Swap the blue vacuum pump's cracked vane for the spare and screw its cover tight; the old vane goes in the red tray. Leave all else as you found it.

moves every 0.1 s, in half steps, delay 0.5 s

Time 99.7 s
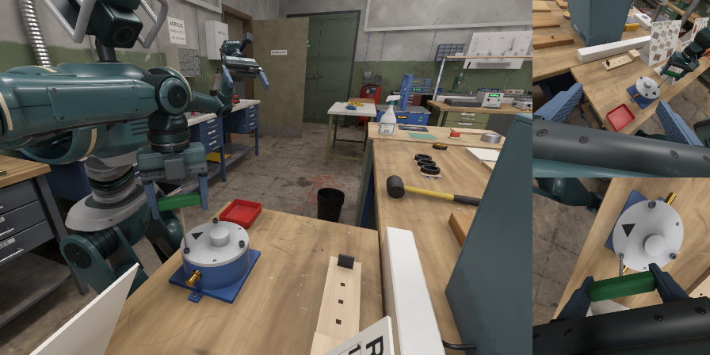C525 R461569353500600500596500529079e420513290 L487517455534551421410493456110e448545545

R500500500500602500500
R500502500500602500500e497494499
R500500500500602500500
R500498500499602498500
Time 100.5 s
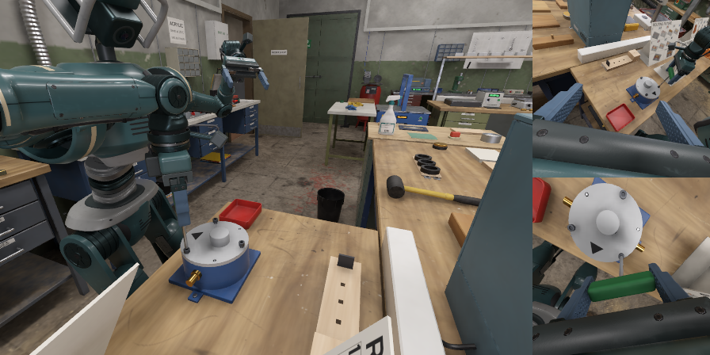C525 R461569352500600500533500406079e419511290 L487517455534551421410493456110e448545545

R500500500500602500500e501492502
R500500500500602500500
R499500498499598498500
R497508499500578500500
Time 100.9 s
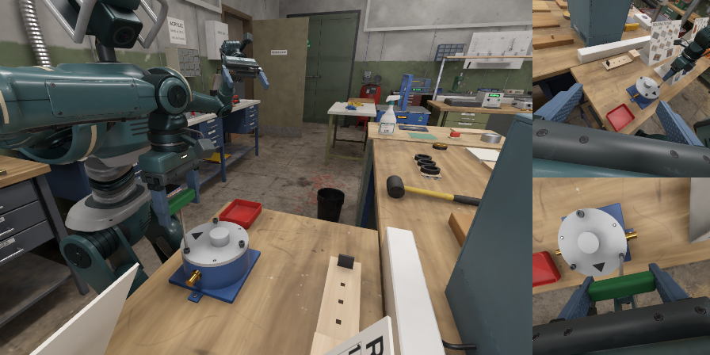C525 R461569352500600500458500409079e419510291 L487517455534551421410493456110e448545545

R498514501500552500500
R500512500500524500500
hold
R500502500500502500500
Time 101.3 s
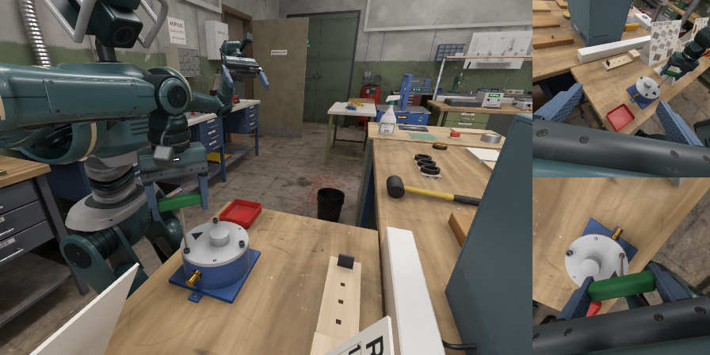C525 R462569352500600500407500464079e419509291 L487517455534551421410492456110e448545545

hold
hold
R502502499500452500500e501498502
R502502499500408500500
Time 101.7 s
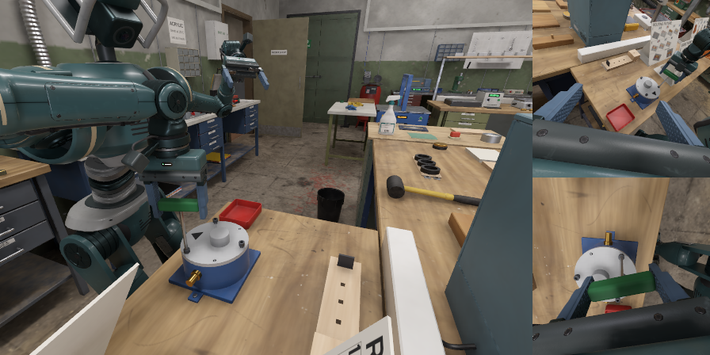C525 R461571352500600500400500504080e419510291 L487517455534551421410493456110e448545545

R502502499500390500500
R501502502500388500500e503502501
R501502502500388500500
R503502501500388500500
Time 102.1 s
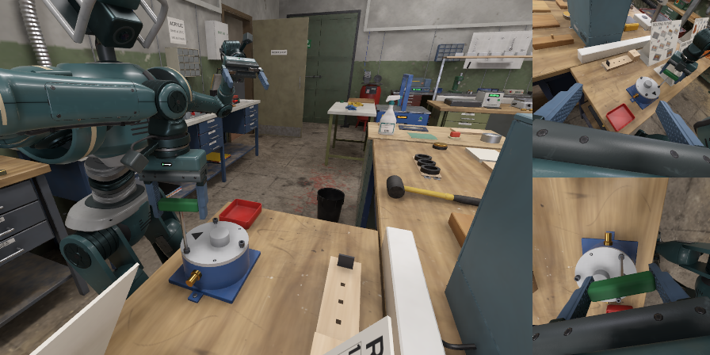C525 R461571352500600500400500506079e419510291 L487517455534551421410493456110e448545545

R503502501501388502500e502502499
R501502502501388502500
R501502502500390500500
R500502500502390499500e498504501
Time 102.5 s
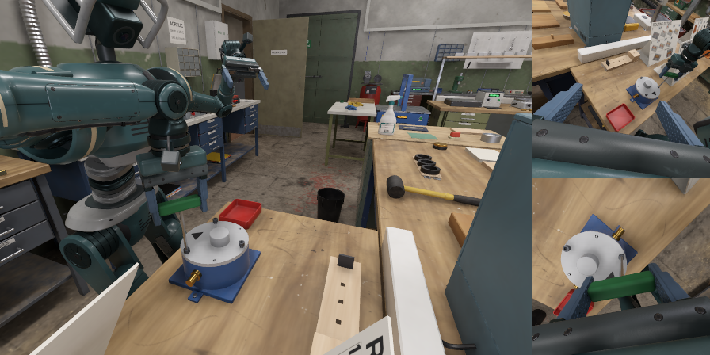C525 R461571352500600500422500437079e419510291 L487517455534551421410493456110e448545545

R500502500502388499500
R500502500500388500500
R501502502500388500500
R501502502501388502500e503502501
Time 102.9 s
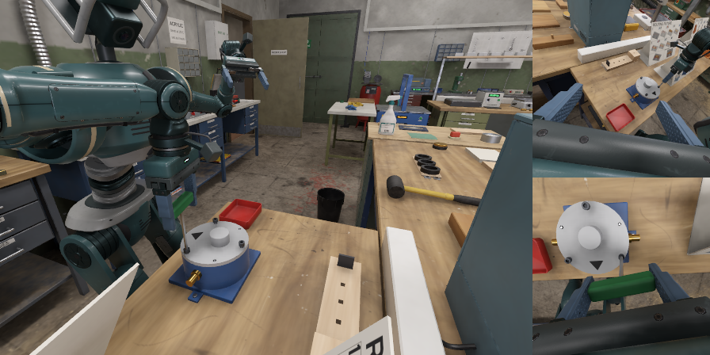C525 R462571352500600500493500400079e420510291 L487517455534551421410493456110e448545545

R500502500501388502500
R500502500502388499500
R500502500502388499500e495504498
R500502500500388500500
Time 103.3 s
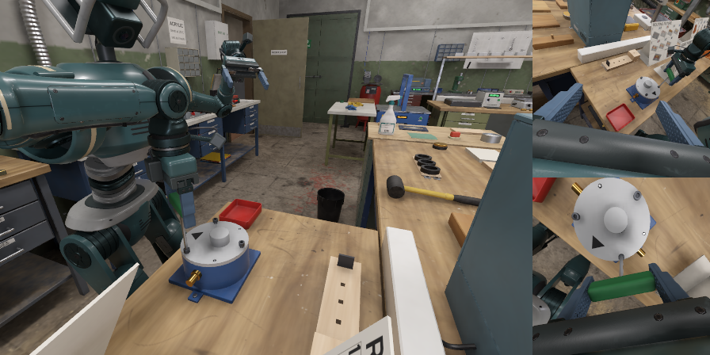C525 R461571352500600500568500427079e420511290 L487517455534551421410493456110e447545545

R500502500500388500500
R500502500501390502500e500502500
R500502500501390502500
R500502500500388500500
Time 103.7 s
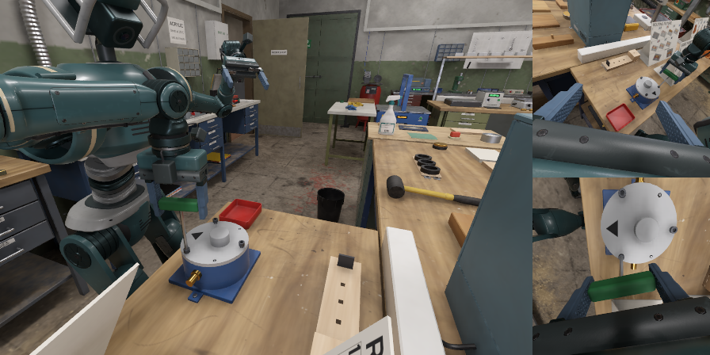C525 R461570352500600500600500500079e420513290 L487517455534551421410492456110e448545545

R500502500500388500500
R500502500501388502500e499504498
R502502499501388502500
R502502499501396502500e497498497
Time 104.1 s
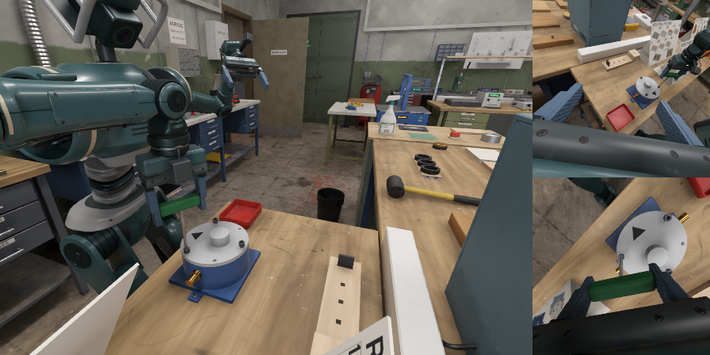C525 R461570352500600500569500573079e420513290 L487517455534551421410493456110e448545545

R500502500500434500500
hold
hold
hold
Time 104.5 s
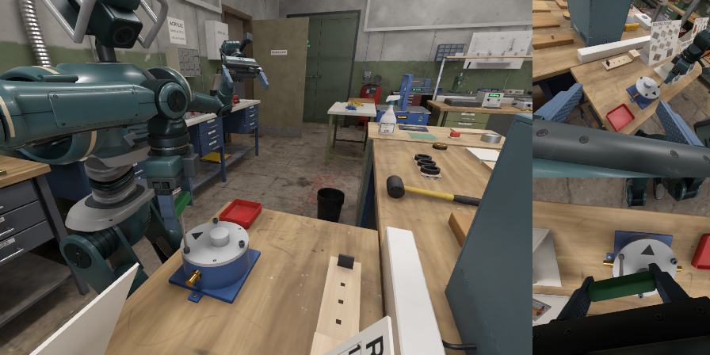C525 R461570352500600500494500600079e420514290 L487517455534551421410493456110e448545545

R500496500500514500500
R500488500502536499500
R500488500502568499500
R500494500500596500500
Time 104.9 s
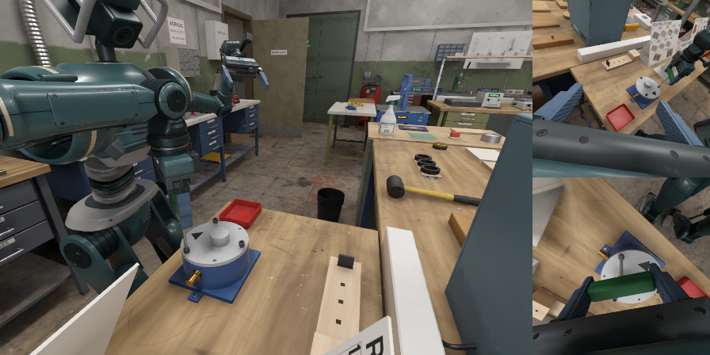C525 R461570352500600500447501585079e419514290 L487517455534551421410493456110e448545545

R501498502500606500500e503492503
R501498502500604500500
R500498500500602500500
R500500500500602500500
